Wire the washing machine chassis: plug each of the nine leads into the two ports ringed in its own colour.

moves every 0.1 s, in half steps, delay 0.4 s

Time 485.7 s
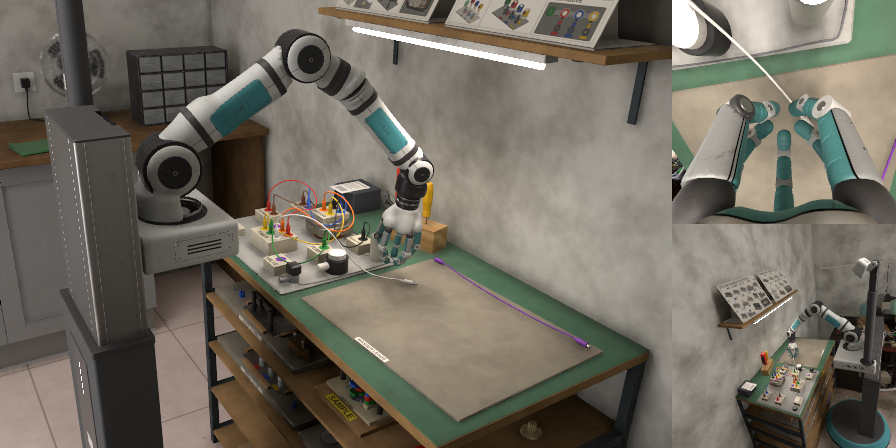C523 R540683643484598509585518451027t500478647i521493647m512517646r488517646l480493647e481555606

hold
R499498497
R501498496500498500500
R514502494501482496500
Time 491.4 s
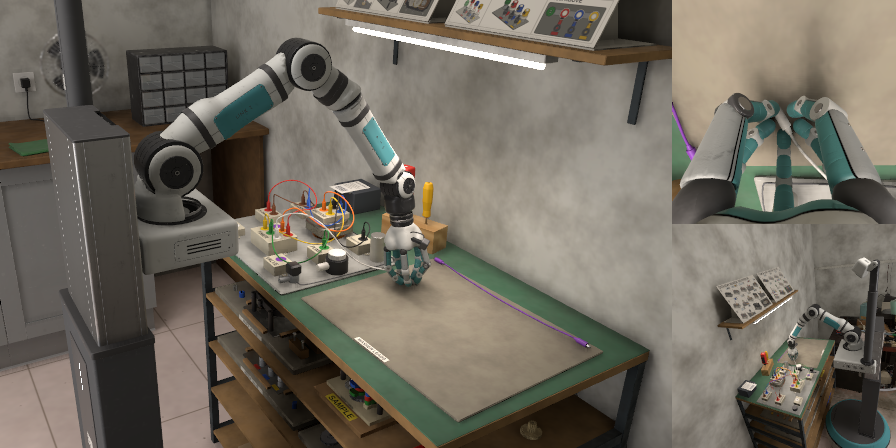C523 R550699639516598491413518545024t500478646i518494647m511515647r489515647l483495647e482560613

R501494498i499500500m498498499r501500500l502500499
R499492497t500513494i482506488m486482487r512484489l520506487
R499490497t500526484i467511470m477469470r521471472l536511469
R499488497t500528481i463512463m475466462r523468465l540513461
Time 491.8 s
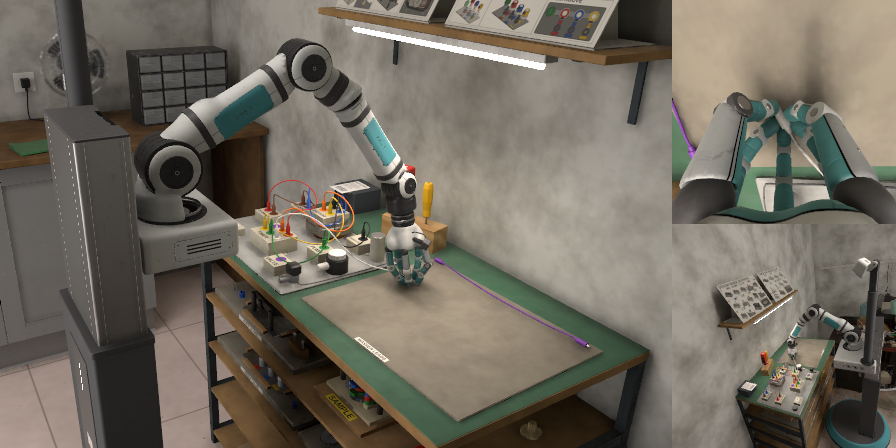C523 R551699639516598491413518545020t500477646i513496647m509512648r490513647l487496647e482560612

R499484497t500517489i468512472m479473472r519475475l534513470
R498480499
R500472500
R501464498
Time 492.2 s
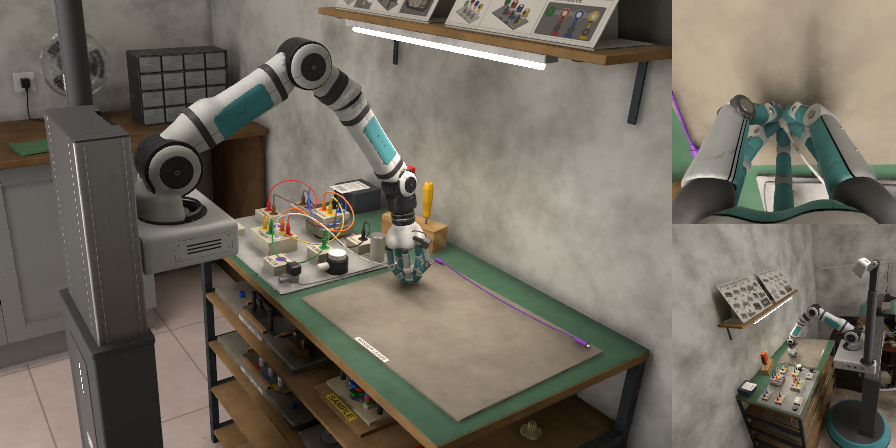C523 R551698639516598491413518545009t500485643i510495646m507508646r493509644l489495647e482559612

R499460497
R499472497
hold
hold
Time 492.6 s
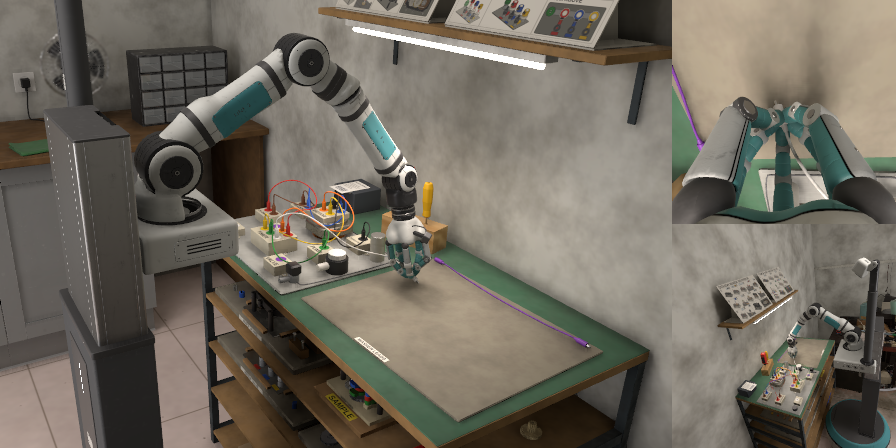C523 R551694639516598491413518545005t500488641i510495645m507507645r493507644l489494647e480557611

hold
hold
R482464505502504501500
R467426512503510499500
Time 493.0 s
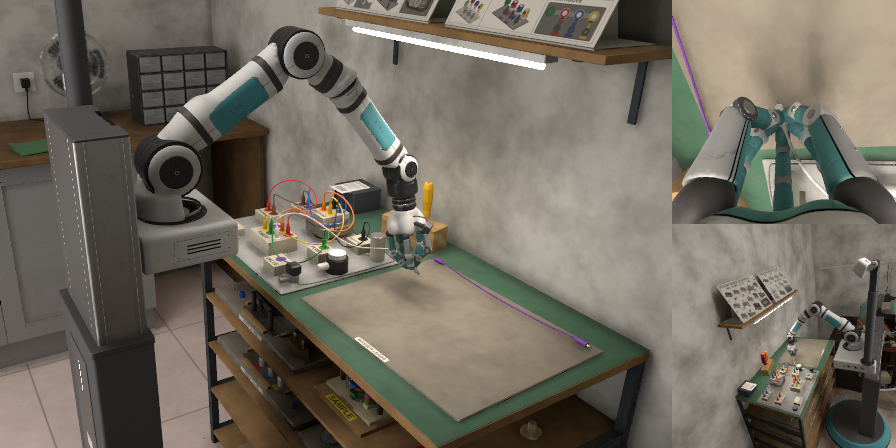C523 R551688639516598491413518545005t500488641i510495645m507507645r493507644l489494647e478554610

R453396521505522497500t500515490i467513470m478472470r520475474l536514467
R446390525509536499500t500518487i464514464m476469464r522472468l539516461
R439386527515546499500t500521484i461514459m475467459r524470463l542517456
R434390529519552500500t500522482i460515456m474466456r525469460l543517452
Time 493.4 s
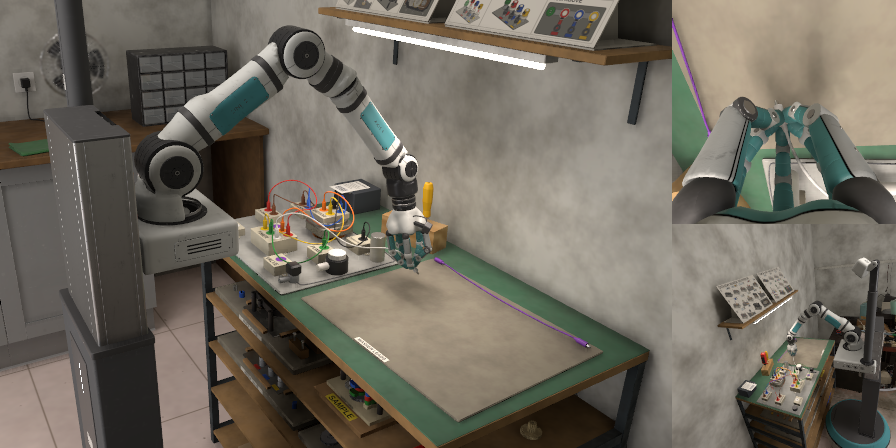C523 R550686639516598492413518546005t500488641i510495645m507507645r493507644l489494647e477552610

R427394531521558500500t500522483r525469461l542517453
R422400534523562501500
R414408540524566503500
R408418544526570504500
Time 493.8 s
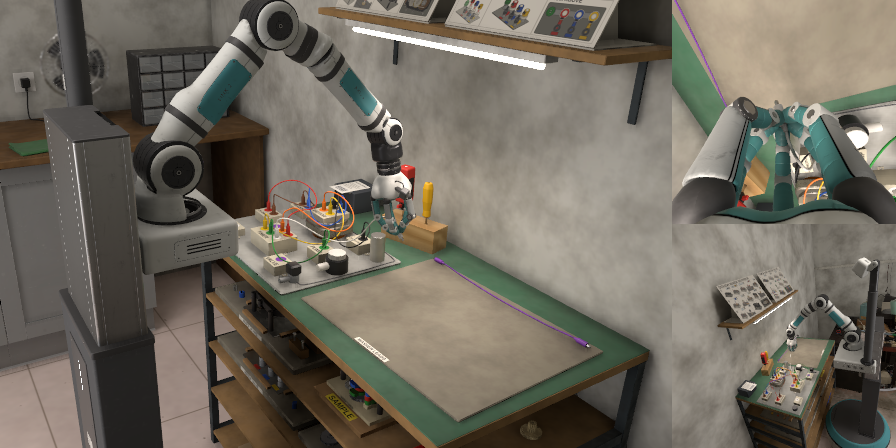C523 R539664645516598494427516566005t500489641i510495645m507507645r493507644l490494647e462537606

R400436550525572506500
R394450556524574510500
R394468561522574511500
R398482562518572510500
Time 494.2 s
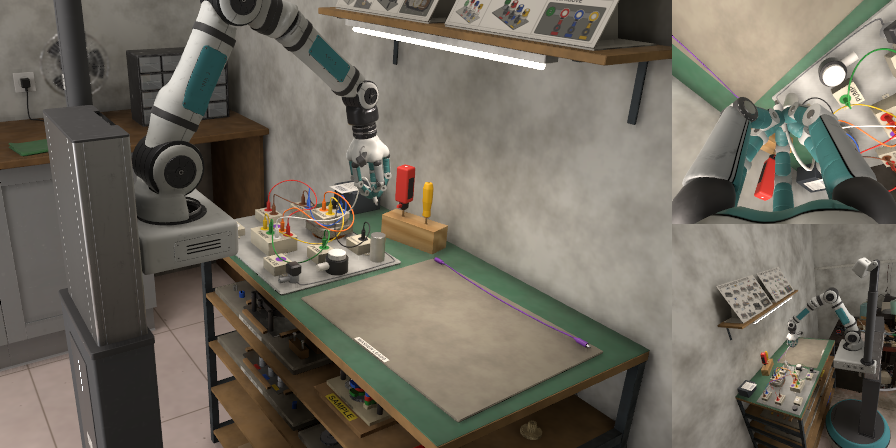C523 R523643653516599503463503593005t500489641i509495645m507507645r493507643l490495647e445525599

R405496560512568508500
R410504557509564505500
R417508555506560502500
R420512552503558499500
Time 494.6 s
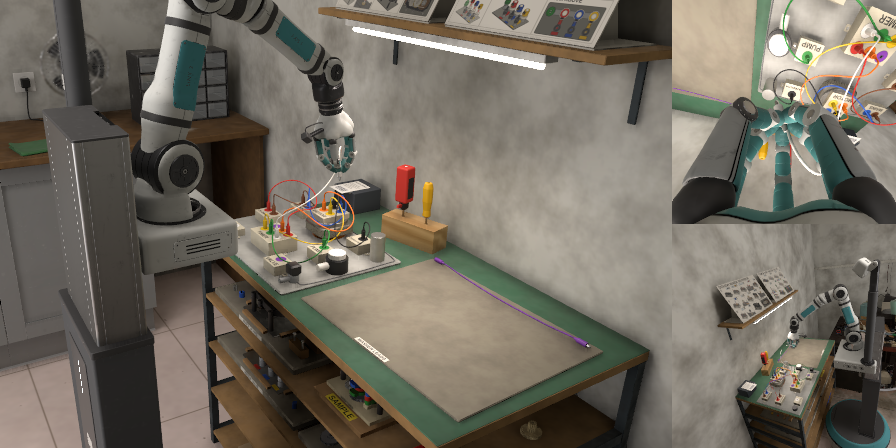C523 R501632665516598512515486598005t500489641i509495645m507507645r493507643l490495647e431520593

R425516550501556496500
R426520548500556494500
R423524549501556490500
R421528550500556485500
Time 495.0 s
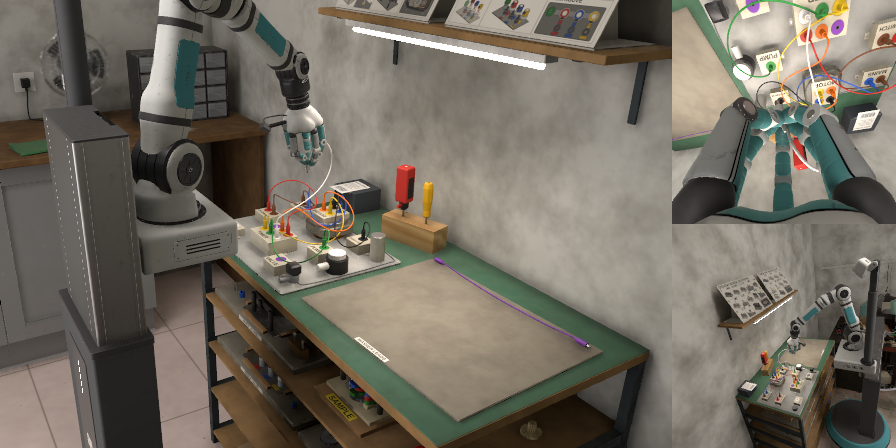C523 R482633678518598510559481579005t500489641i509495645m507507645r493507643l490495647e426520595

R420536552500556481500
R417544555500558479500
R415554557502558475500
R412564558504558474500
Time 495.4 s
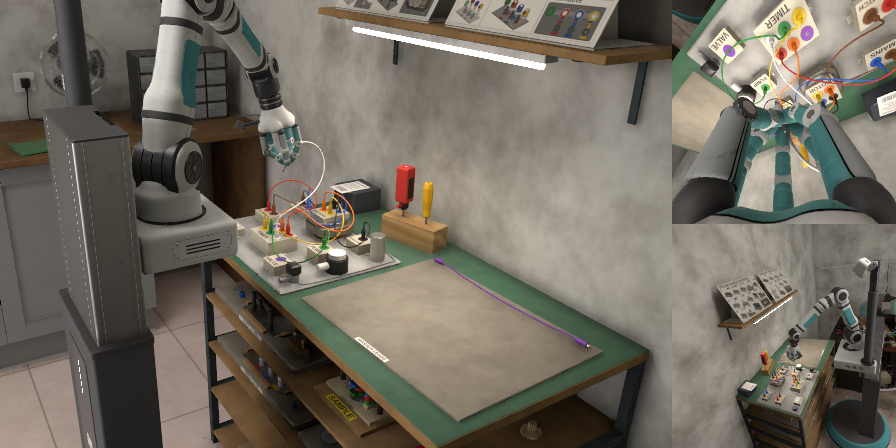C523 R466637688526597501584477549005t500489641i509495645m507507645r493507643l490495647e424523605

R412574558505556472500
R418584554509550473500
R429594545509542478500
R449602530511532485500
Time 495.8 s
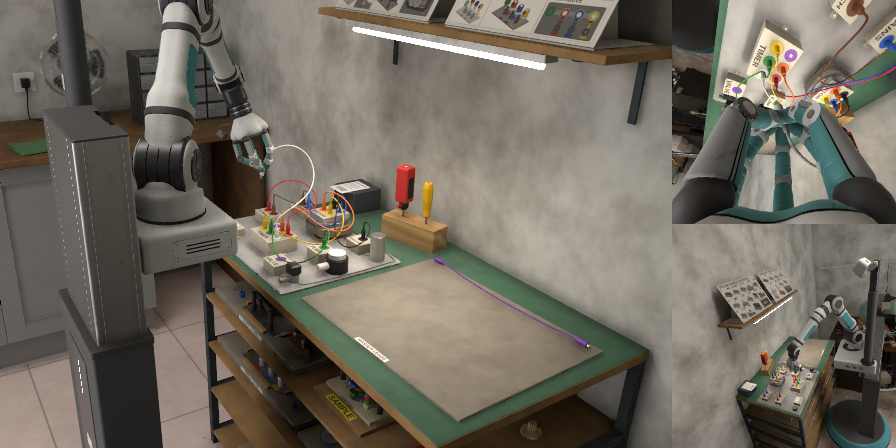C523 R449646700538591486592463512004t500489641i509495645m507507645r493507643l490495647e419532624

R469598517509522490500
R485580508
R493554502504502499500t500521484i461515459m475467459r524470463l542517455
R498524499t500518487i464514464m476469464r522472468l539516461
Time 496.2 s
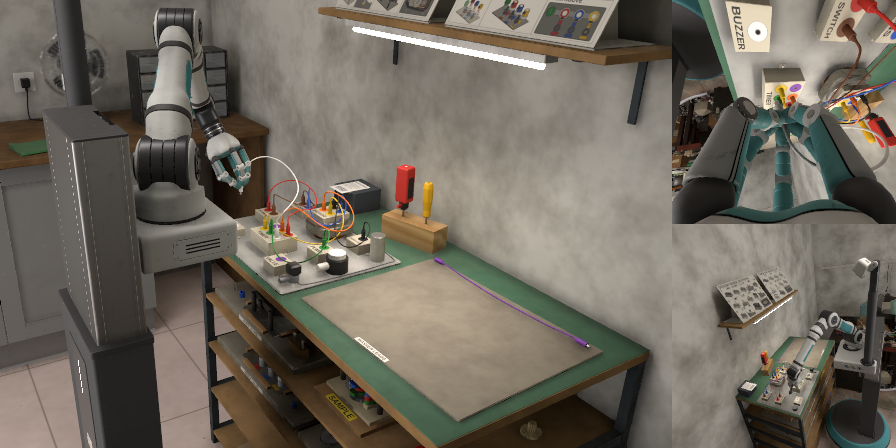C523 R431664712548584474581446477004t500489641i509495645m507507645r493507643l490495647e409551646

Rt500513491i469512473m480474473r519477476l534514470
hold
hold
hold
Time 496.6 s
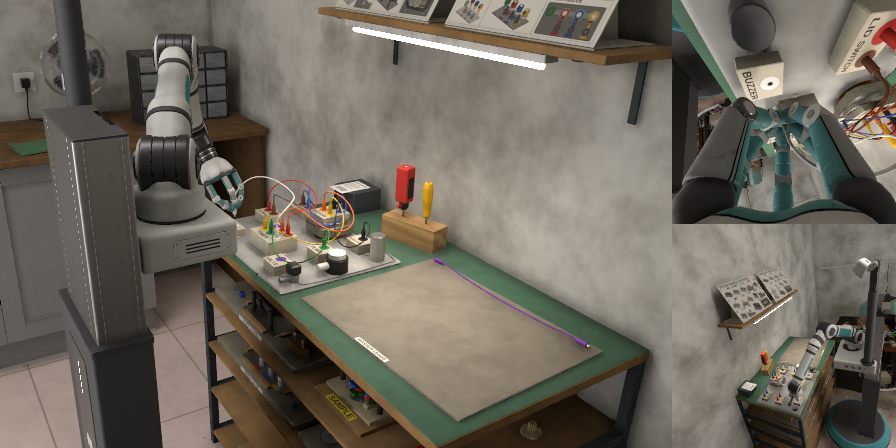C523 R427682715550582472576443467005t500489641i509495645m507507645r493507643l490495647e406564654

hold
hold
R499502497498500499500
R497508497
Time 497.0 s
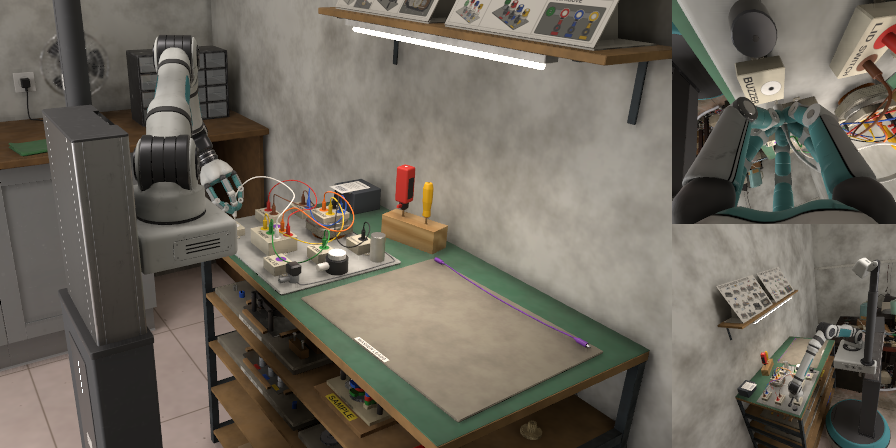C523 R427682715549583473576444467005t500489641i510495646m507507645r493507644l489494647e406564654

R497516497498500499500
R499518497
R501516496
R501510498
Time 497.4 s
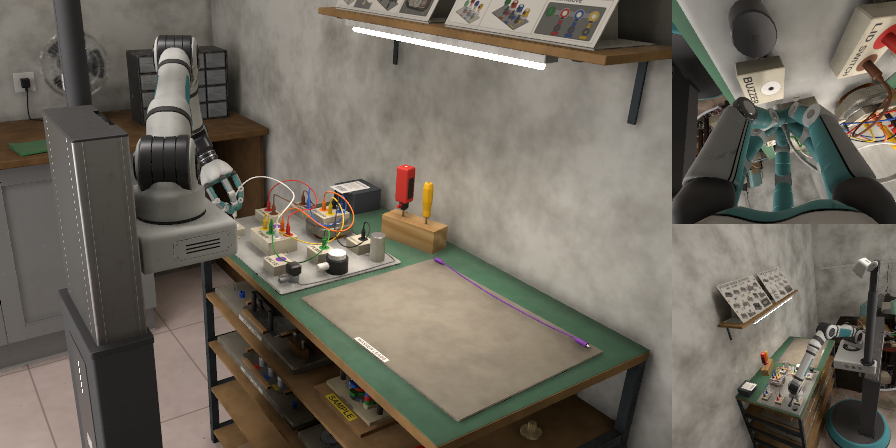C523 R427683715549582473576444467005t500489641i510495646m507507645r493507644l489494647e406565654

R501508498
R499510497
R499512497
R501514498
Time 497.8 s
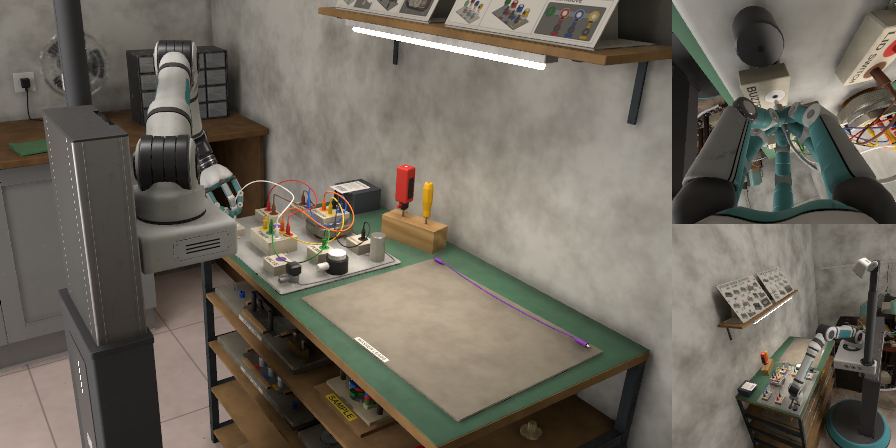C523 R427686715550582472576443468005t500489641i510495646m507507645r493507644l489494647e405568656

R501518496t500516488i465513467m477471467r521474471l537515464
R504522495t500519486i463514462m475468462r523471466l540516458
R506524496t500522483i460515456m474466456r524469460l543517452
R506526494
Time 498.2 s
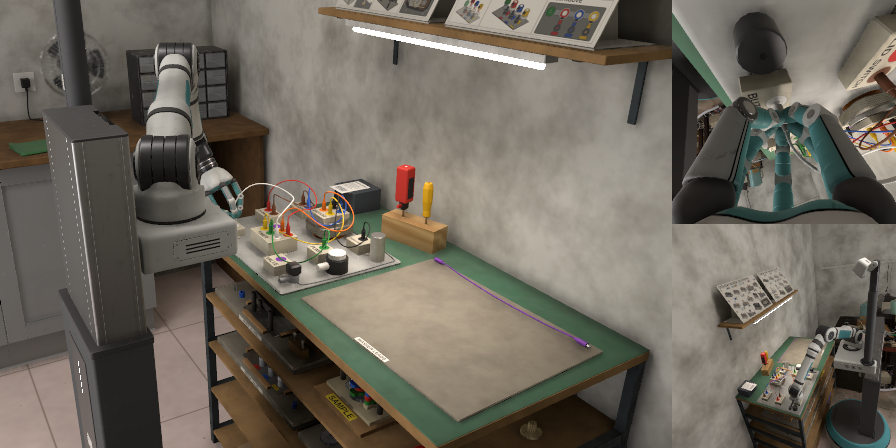C523 R427689715550582472576443468005t500489641i510495645m507507645r493507644l489494647e405569656

R506528494l543515453
R506524494t500520484r524467461
R504512495
R501502496
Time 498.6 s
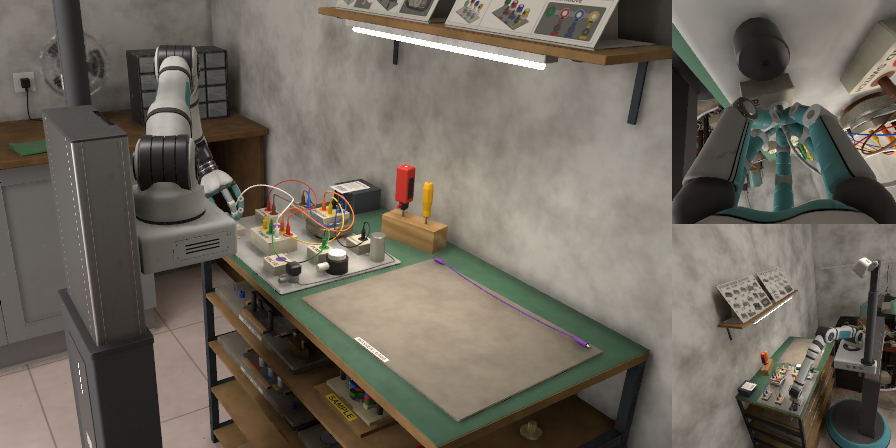C523 R427690715550582472576443468005t500490640i509496645m507508645r493508644l489496647e405571657

R501500496
R501500496
hold
hold
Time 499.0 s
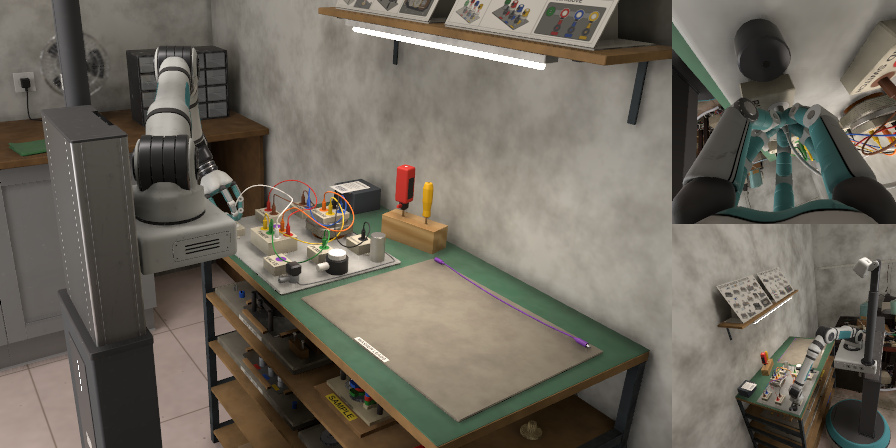C523 R427690715550582472576443468005t500490640i509496645m507508645r493509644l490496646e405571657

R501498498
R501494498
hold
hold
Ri461514458m474466457r524469462l542516454
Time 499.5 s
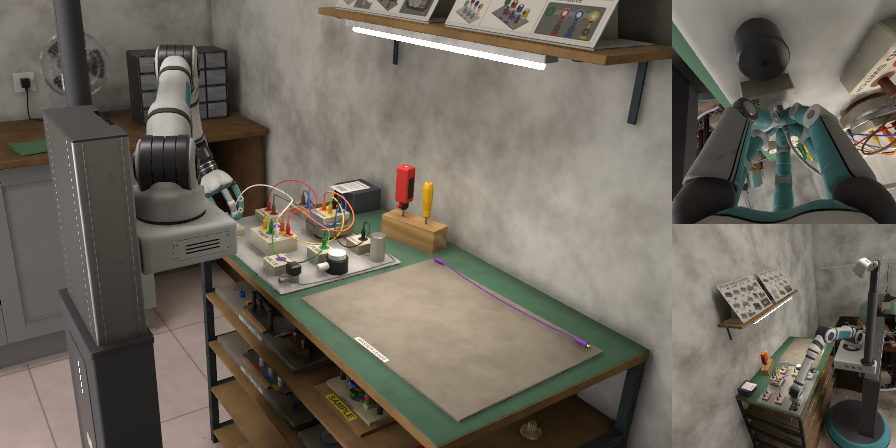C523 R427690715550582472576443468005t500490640i509496645m507508645r493508644l490495647e405570657

Rt500514490i469512471m480474471r519476474l533513468
Rt500501500i491505491m493493491r506494493l511506489
Rt500490505i509499500m504508500r496508502l492499499
Rt500489506i512498501m506511502r494511503l490499500
Rt500488506i513498502m507511502r494511503l489498501
Rt500495503i508498502m505507502r496507502l493498501
R497494497t500499501i502499501m501502501r499502501l498499501
R495486496r500499500
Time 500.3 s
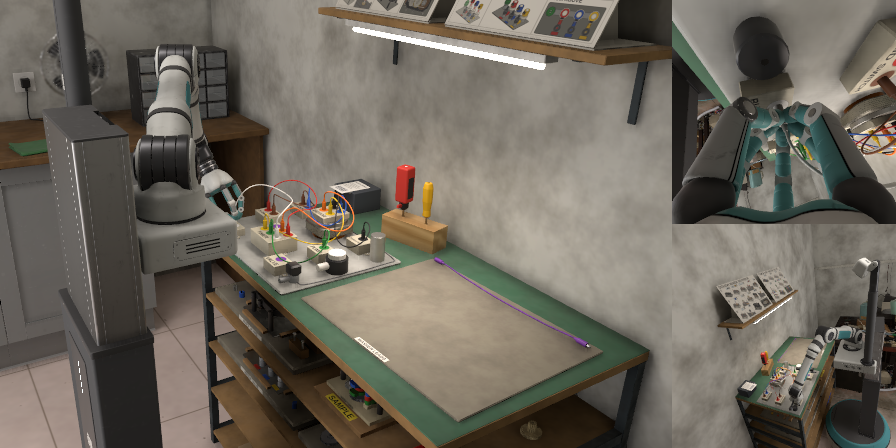C523 R427690715550582472576443468008t500487642i511495644m507509644r492509643l488495645e405570657

R497462497t500501499
R499438497
R501408498503500503500m500499500
R501386496510500509500
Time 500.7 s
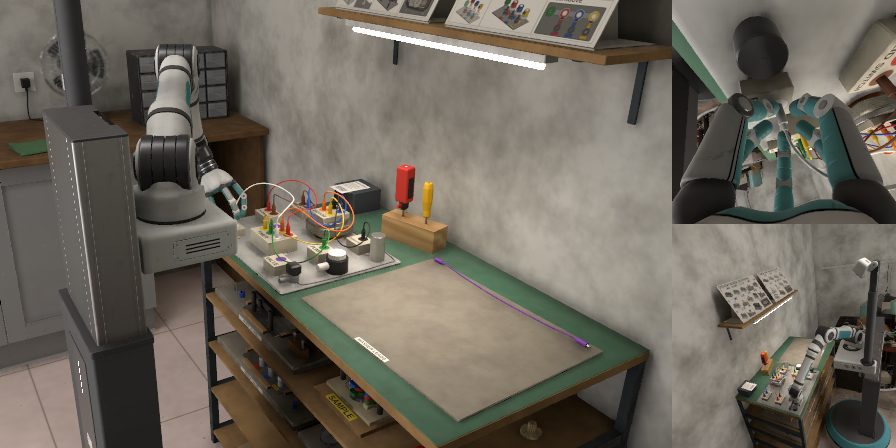C523 R427689715550582472576443468030t500477647i522493646m513519646r487519646l479493646e405570657

R502378494519500521500
R504384493526500529500
R509390492531500535500
R521392488534500538500
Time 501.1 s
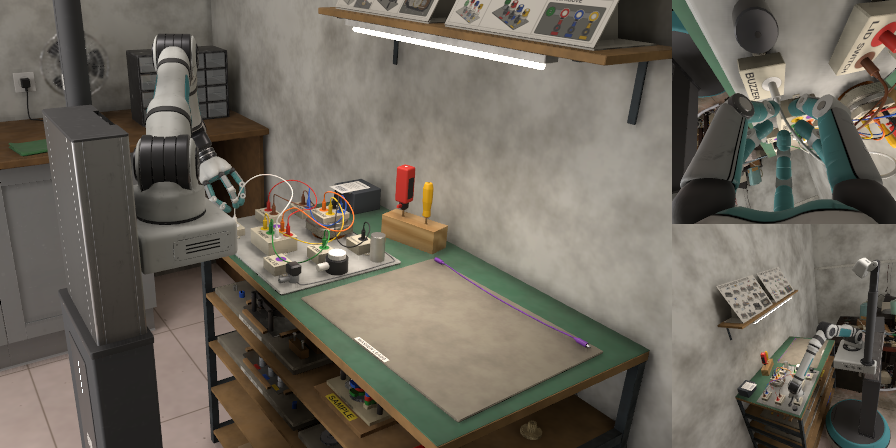C523 R426677715549583473576444468028t500478646i521493647m513518647r487518646l479493647e406562652

R533394483537502541500
R563410468534506538500
R594434455528508532500
R616470447517508520500
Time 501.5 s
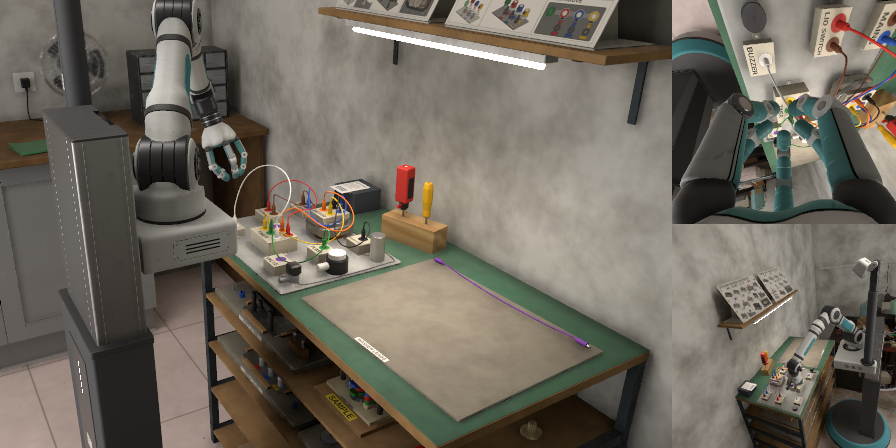C523 R427653715532594489585466460028t500478646i521493647m513517647r487518646l479493647e412540635

R623504445506510508500
R625524443499512502500
R623532443499512502500
R623532443501512503500
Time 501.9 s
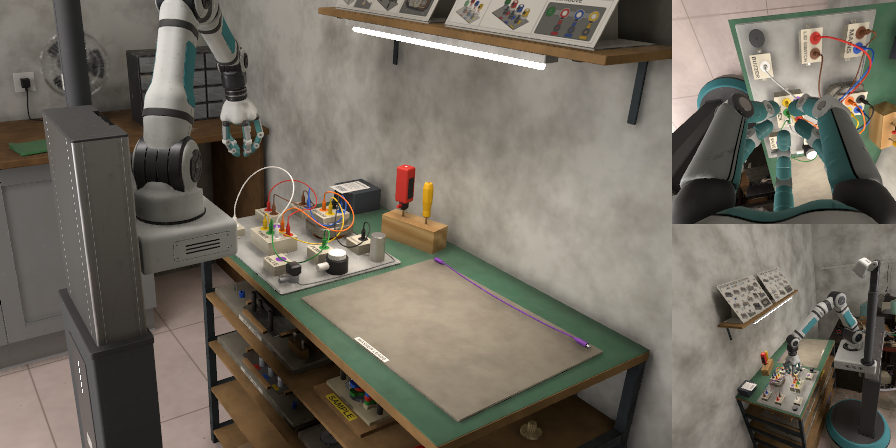C523 R439635709505599512588501453028t500478646i521493647m513517647r487518646l479493647e421525612

R623532443502512501500
R624532441500514500500
R623532443499514502500
R623532443501514503500
